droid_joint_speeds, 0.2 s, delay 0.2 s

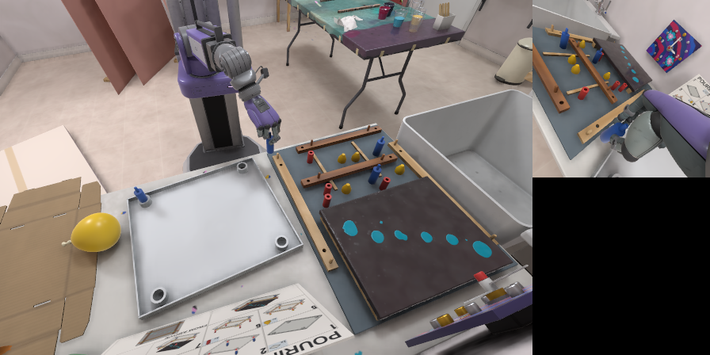R joints -13 103 45 11 -67 -18, 639 190 126, 0 1 -100, 87 50 1, 16, tips 15 31 121, 24 61 123, 6 63 121, -8 29 64, -17 31 56. Torso joints 513. Base. Camera 1220 81 639, -64 10 -76, 19 98 -3

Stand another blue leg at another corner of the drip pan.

[0.33, -0.13, -0.006, 0.27, -0.03, -0.45, 0.98, 0.000, 0.000, 0.000, 0.000, 0.000, 0.000, 0.000, 0.000, 0.000, 0.000, 0.000, 0.000, 0.000, 0.000, 0.000, 0.000, 0.000, 0.000, 0.00]
